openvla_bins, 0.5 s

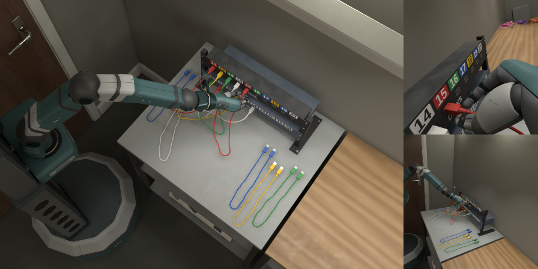R 150 -146 1653, 51 -36 78, 80 53 -28, 4, tips 15 33 124, 16 61 125, 7 44 69. Base. Camera 2480, -1 -38 -92

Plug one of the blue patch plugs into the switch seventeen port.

121 152 97 130 129 141 27 128 128 128 128 127 128 128 128 130 128 128 128
